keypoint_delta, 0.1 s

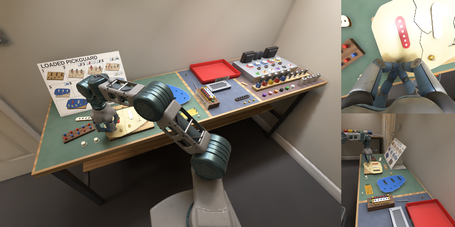R -307 600 463, 0 100 0, 74 0 -67, 0, tips 0 -10 155, 10 0 154, 0 9 154, -11 0 154. Base. Head -13 47. Camera 647, 0 73 69, 100 0 0

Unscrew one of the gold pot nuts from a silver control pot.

R500506500505500497499500503t500501499i498500499m500498499r503500499
